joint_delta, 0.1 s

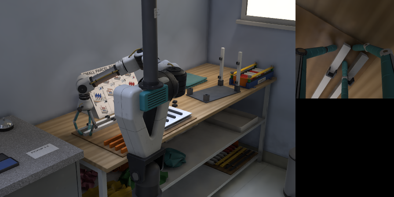R joints 95 38 -118 85 95 -64 47, 651 -264 21, 0 0 -100, 100 -3 0, 45, tips 0 -29 199, 25 14 199, -25 14 199. Torso joints 370. Base. Camera -819 989 945, 59 -72 -36, -77 -63 0

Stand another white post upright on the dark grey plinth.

R500500501500501500500499t500501500i500500500m501500500 B500500500
